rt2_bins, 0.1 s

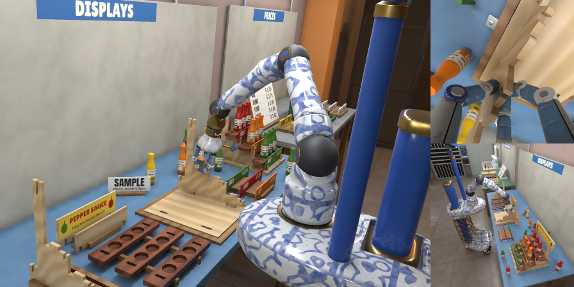R 522 -251 133, 20 -3 -98, 2 100 -2, 3, tips 0 -13 145, 6 6 143, -5 6 143. Base. Camera -145 1007 715, 42 -85 -32, -88 -47 9

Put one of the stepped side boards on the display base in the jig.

0 128 128 124 128 128 128 219 128 128 128 128 128 128 128 128 128 128 128 128
